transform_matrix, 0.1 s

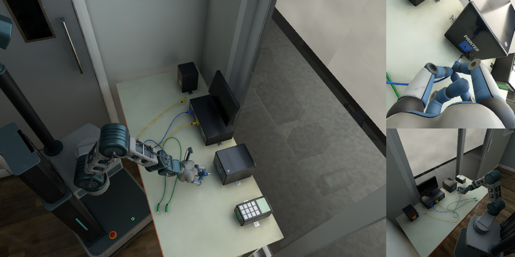R 400 -397 856, 59 -27 -76, -41 -91 0, 1, tips 0 -7 155, 19 0 157, 0 13 154, 24 0 98. Base. Camera -66 -757 2124, 41 38 -83, 74 -67 5
matrix: 0.693 -0.412 0.591 0.400 -0.312 -0.911 -0.269 -0.397 0.650 0.002 -0.760 0.856; gripper: 0.001; thumb: 0.000 -0.007 0.155; index: 0.019 0.000 0.157; middle: 0.000 0.013 0.154; ring: 0.024 0.000 0.098
base: 0.000 0.000 0.000

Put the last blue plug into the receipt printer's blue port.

matrix: 0.689 -0.412 0.596 0.419 -0.308 -0.911 -0.274 -0.404 0.656 0.005 -0.755 0.848; gripper: 0.000; thumb: 0.000 -0.001 0.152; index: 0.018 0.000 0.156; middle: 0.000 0.005 0.150; ring: 0.023 0.000 0.098
